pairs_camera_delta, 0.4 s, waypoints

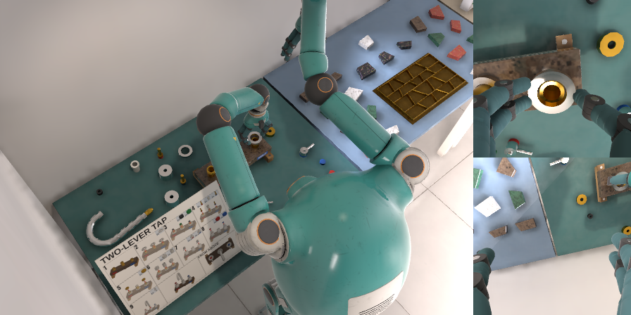R 227 -368 1595, -1 52 85, -90 37 -24, 126, tips 0 -75 146, 12 74 147, -12 74 147. L 66 -77 1734, -1 53 85, 90 -37 25, 46, tips 0 32 145, 12 -31 147, -12 -30 147. Base. Camera 1545, 1 -53 -85

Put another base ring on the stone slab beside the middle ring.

R: position x=+0 y=+0 z=+0 | L: position x=+2 y=+7 z=+3 grip=-15 thumb thumb_x=+0 thumb_y=-9 thumb_z=-2 index index_x=+0 index_y=+7 index_z=-1 middle middle_x=+0 middle_y=+7 middle_z=-1 | base forward=+0 left=+0 turn_left=+0.0
